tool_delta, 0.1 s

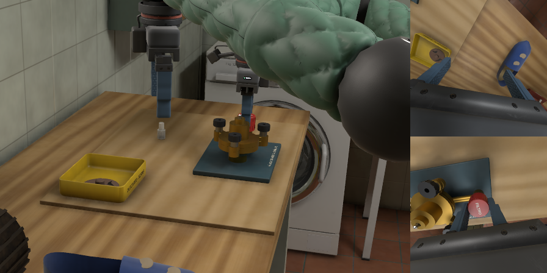R 111 467 1470, 0 100 0, 14 0 99, 39. L -60 306 1046, 0 100 0, 14 0 -99, 110. Camera 553, 1 33 94, 100 -4 0

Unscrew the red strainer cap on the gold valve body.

R499500500499500500515 L500500500
